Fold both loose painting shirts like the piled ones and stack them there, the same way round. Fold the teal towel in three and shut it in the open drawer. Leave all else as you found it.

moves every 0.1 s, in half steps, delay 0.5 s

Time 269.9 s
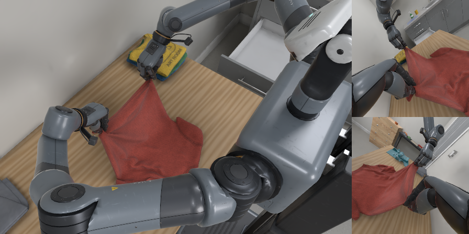C556 R485716432496600496433495426000t512546621i523542622m506555627r487548621e583635461 L447716376502600505458506409000t513463624i524451624m506448626r487452621e462630282

Re505524497 Le506522495
R499500498e505526497 Le506522495
Re505526497 Le506524495
Re505520497 Le504520496
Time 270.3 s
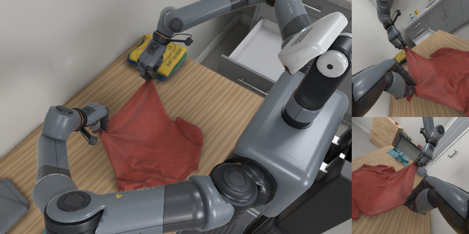C556 R485716432496600496433495426000t512546621i523541622m506555627r487548621e585640461 L447716376502600505458506409000t513463624i524451624m506448626r487452621e464634280

Re504518498 L500500500e505516497
R502502499 L500502500e504512498
Re502512499 Le502512499
hold
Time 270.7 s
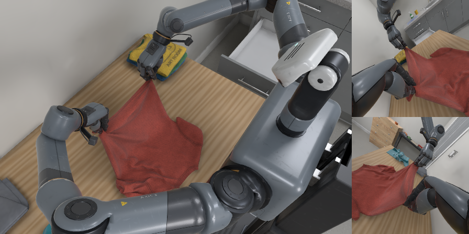C556 R485716432496600496433495426000t512546621i523541621m506555627r487548621e587646461 L447716376502600505458506409000t513463624i524451624m506448626r487452621e465639279

Re502508499 Le502508499
hold
hold
hold
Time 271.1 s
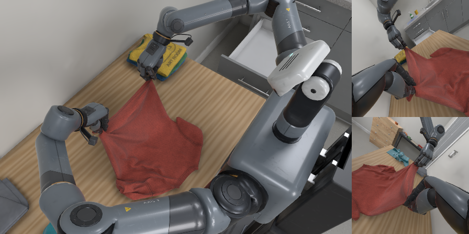C556 R485716432497600496433495426000t512546621i523541621m506555627r487548621e588649460 L447716376502600505458506409000t513463624i524451624m506448626r487452621e466643278

hold
hold
hold
R491508505503502501500 L493508504499498503500
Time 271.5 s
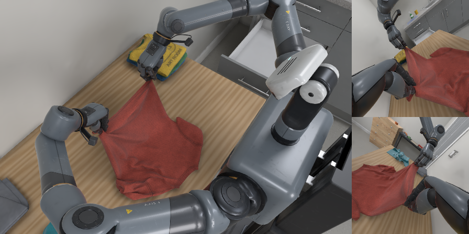C556 R486716432497600496433495426000t512546621i523541621m506555627r487548621e588651460 L447716376502600505458506409000t513463624i524451624m506448626r487452621e467644277

R484516508 L483516506
R478522509501502502500 L478522509501498502500
R476524510502504504500 L477524512501498502500
R475526513504504503500 L475526513502498504500
R475526513504504503500 L475526513502496504500
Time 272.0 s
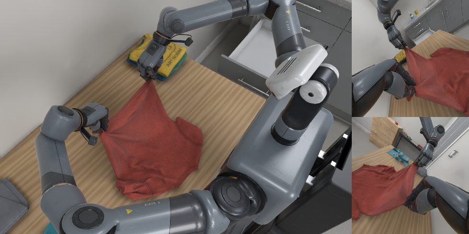C556 R485716432496600496433495426000t512546621i523541621m506555627r487548621e588651460 L447716376502600505458506409000t513463624i524451624m506448626r487452621e467644277

R473528514502504504500 L473528514502496504500
R470530515504504503500 L471530514503498505500
R468534516504504503500 L470534515503498505500
R467534514504504504500 L467536514502496504500
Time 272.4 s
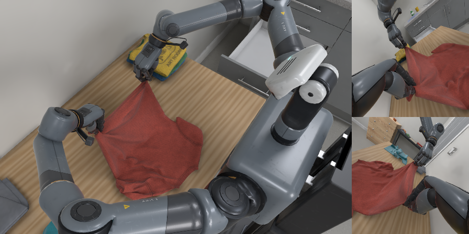C556 R480721434495600498431495428000t512546621i523541621m506555627r487548621e585653460 L442721379500600505459505409000t513463624i524451624m506448626r487452621e465646280

R468536516504506504500 L468536516502496504500
R468536516503506505500 L468536516501496506500
R466538517503504505500e470516493 L468538516501496506500
R466538517504506504500e467516492 L469538518503496505500
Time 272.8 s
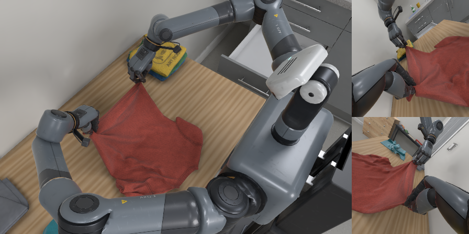C556 R475726437494600500429495430000t512546621i523541621m506555627r487548621e579656460 L437726381498600507461505408000t513463624i524451624m506448626r487452621e463650284

R466540517506506504500e469520491 L469542518503496505500
R468540516504504504500 L468542516504494507500
R469540518505504506500 L469540518504494507500
R469538518507506505500 L471538517502494508500
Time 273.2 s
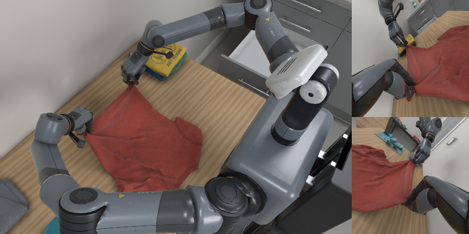C556 R467735441490599503427495432000t512546621i523541621m506555627r487548621e573661459 L428735385494600507464504407000t513463624i524451624m506448626r487452621e461656290

R471538517506506504500 L472538516502494508500
R470538515505506506500 L472538516504496507500
R472536516505504506500 L472536516504496507500
R476536514506504504500 L474536515502496508500
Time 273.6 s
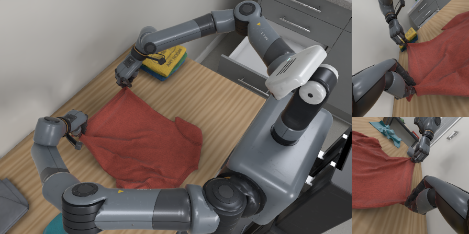C556 R459744445488599506424495435000t512546621i523541621m506555627r487548621e566666457 L421744389490599509467505406000t513463624i524451624m506448626r487452621e459663295

R478532513504504503500 L478534513
R480532514e473524482 L480532514501498502500
R480530514501500502500 L481530512
R481528512t511532481 L481528512
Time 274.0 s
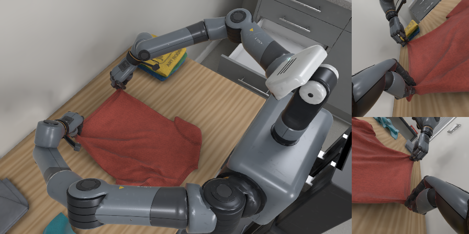C556 R452753448485598511422495438000t512546621i523541621m506555627r487548621e560672454 L414753392485598510470505405000t513463624i524451624m506448626r487452621e459671301

R485524510 L483524511
R487520509 L487520509
R494512505 L492512506
R498504501
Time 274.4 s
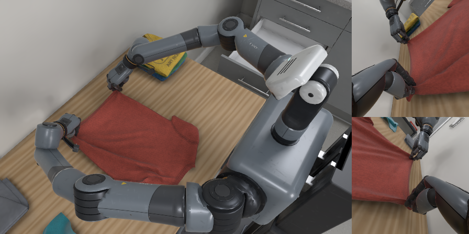C556 R448760451484598513421495439000t512548620i523540621m506556627r487548621e555678451 L409760395482598510471505404000t513463624i524451624m506448626r487452621e460678307

hold
R500498500
hold
hold
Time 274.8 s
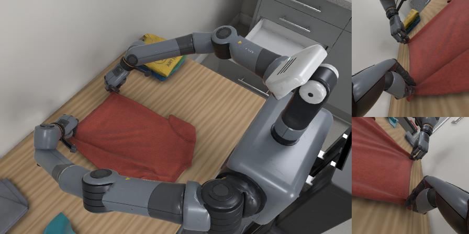C556 R444766453484598513421495439000t512548620i523540621m506556627r487548621e550684446 L406765397482598510472505404000t513463624i524451624m506448626r487452621e462685313

R500500500
hold
hold
R503500501502500499500t509522487i499493495m500487492r500505501 L501500497498500501500t508466483i499517491m500509493r500496500
R504502504503500496500t505498499i501513503m500504498r499515501 L499502494496500502500t505491496i500496499m500493499r499489500
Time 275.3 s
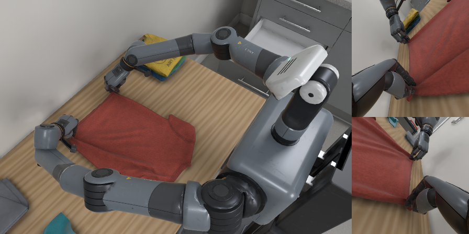C556 R444765454484598514421495439000t512548621i523540621m506556627r487548621e549684446 L406765397481598510472505404000t513463624i524451624m506448626r487452621e462686314

R505502506503500496500t504475503i503530504m500516497r498523501 L498502492495500503500t504515500i502479500m500482499r498478501
R506502504503500496500t503468504m500515498r498518500 L495502491495500503500t504522501i502475500m500485499r498478500
R507502505504500496500t504469504i502522503m500514498r499509499 L495502491494500501500t502523501i502478500m500484500
R507502505504500496500t502487501i501512500m500506500r499506499 L498502492t500510500i501491500m500492500r499493499
R507502505502500495500 L499502494496500502500t500502500i500499500
R506502504502500495500t501500500 L496502493495500503500
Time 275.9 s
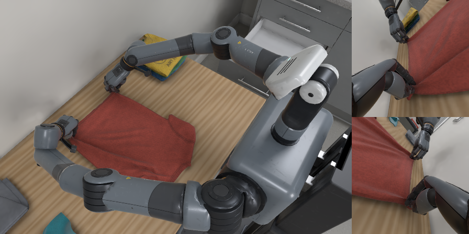C556 R445766454485598515421497439000t512549619i523544621m506560627r486558622e549684446 L406765397481598509472503404000t514461623i524447625m506443625r487445621e462686314

R506502504504500496500t500501500 L496500493494500501500t500499500
R507502505504500496500 L498502492494500501500
R506500508 L497502490
R507498510501500497500 L495500489498500501500
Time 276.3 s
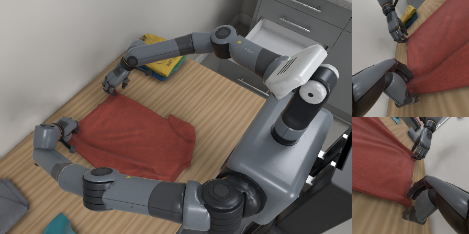C556 R446766455488598517421501439039t516518623i526572624m506575624r485573621e549683446 L405766395480598505472499404042t517483624i526424625m506425625r485426621e462685314

R508500512 L492500488497500499500
R509500513 L491500487
R511500512501500497500 L491500487497500499500
R513498512500500496500 L491498487
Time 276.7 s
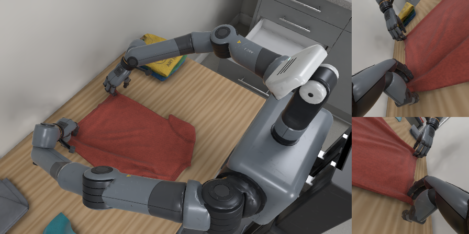C556 R448767457491598520421505439040t517518624i526575624m506575625r485575621e549682446 L404766393479598501472495404040t517482624i526425625m506425625r485425621e462684314

R511498512 L490498485497498499500
R512498514499500498500 L491498482497498499500
R513500512501500497500 L492498484497500499500
R512500510500500496500 L492500484496500500500
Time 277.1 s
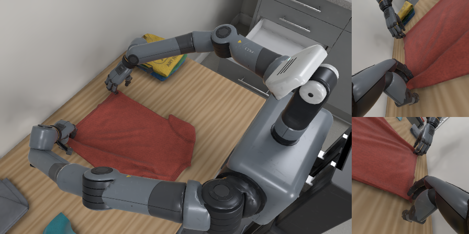C556 R450767459492598520421506439040t517519624i526575624m506575625r485575621e550682447 L403766390479598499472493404040t517482624i526425625m506425625r485425621e462684314

R510498511 L491500482496500500500
R511496508501500497500 L491496482497500499500
R513486504497500499500e510486511 L494488479500502496500
R516472501492498502500e514478515 L497476477504504494500
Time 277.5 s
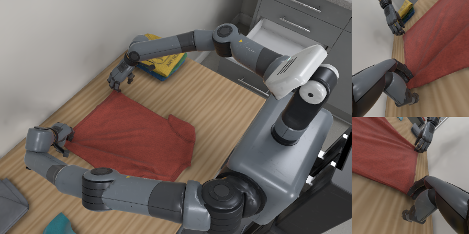C556 R452766462495598520421508439040t517519624i526575624m506575625r485575621e551682447 L401766387480598497472492404040t517482624i526425625m506425625r485425621e462684314

R522454495490496503500e532474524 L503458471505504493500
R528436493490496503500e544466529 L511442468507504492500
R532430488488496504500e548466529 L516432465506504490500
R535432485487494502500e546466524 L519436466506504490500
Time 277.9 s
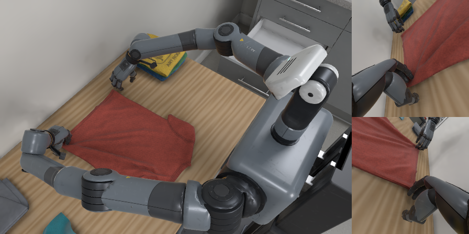C556 R454766464497598520421510439040t517519624i526575624m506575625r485575621e552682448 L399766383480598495472490404040t517482624i526425625m506425625r485425621e462684313

R538442486491496500500 L522446469504504491500
R536452486495496498500 L525454469501504493500
R538462483496496497500 L527460469
R540462482496498497500 L529462468498504496500e507454461
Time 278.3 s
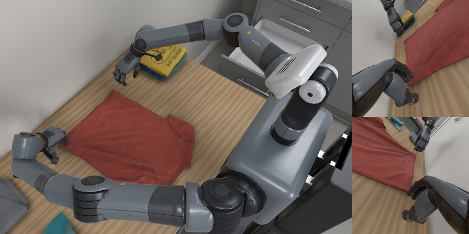C556 R459755463494599513423504437040t517519624i526575624m506575625r485575621e558675453 L400756377486599500469496405040t517482624i526425625m506425625r485425621e460678305

R542462481496498496500 L532464466497504495500e508462462
R544466480496496496500 L532464466e509468460
R546470479 L534468465498502496500e513470455
R546470479496498497500 L537470466498504496500e515470459
